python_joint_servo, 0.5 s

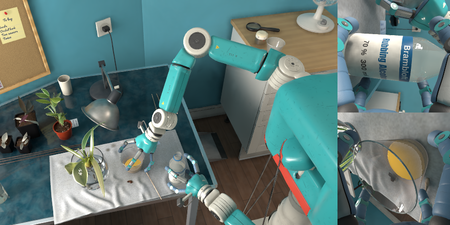R joints 95 56 -124 98 41 -27 -43, 588 -278 53, 59 11 -80, -68 59 -42, 108, tips 0 -61 123, 60 0 124, 0 60 124, -60 0 124. L joints 28 1 -49 86 -146 19 32, 438 -179 76, 45 -88 -14, 68 23 70, 110, tips 0 62 124, 61 0 123, 0 -61 123, -61 0 123. Torso joints 391. Camera 634 452 1052, -17 -68 -72, -97 23 1
right.servo_j([1.667, 0.983, -2.157, 1.706, 0.712, -0.469, -0.759])
right.gripper.move(0.108)
right.move_thumb(0.000, -0.061, 0.123)
right.move_index(0.060, 0.000, 0.124)
right.move_middle(0.000, 0.060, 0.124)
right.move_ring(-0.060, 0.000, 0.124)
left.servo_j([0.496, 0.013, -0.860, 1.498, -2.552, 0.325, 0.550])
left.gripper.move(0.110)
left.move_thumb(0.000, 0.062, 0.124)
left.move_index(0.061, 0.000, 0.123)
left.move_middle(0.000, -0.061, 0.123)
left.move_ring(-0.061, 0.000, 0.123)
torso.move(0.391)

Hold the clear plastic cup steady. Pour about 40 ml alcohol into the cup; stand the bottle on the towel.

right.servo_j([1.647, 0.962, -2.152, 1.670, 0.708, -0.458, -0.758])
right.gripper.move(0.100)
right.move_thumb(0.000, -0.054, 0.123)
right.move_index(0.053, 0.000, 0.123)
right.move_middle(0.000, 0.053, 0.123)
right.move_ring(-0.053, 0.000, 0.123)
left.servo_j([0.513, -0.005, -0.858, 1.461, -2.546, 0.313, 0.543])
left.gripper.move(0.102)
left.move_thumb(0.000, 0.055, 0.124)
left.move_index(0.054, 0.000, 0.123)
left.move_middle(0.000, -0.054, 0.123)
left.move_ring(-0.054, 0.000, 0.123)
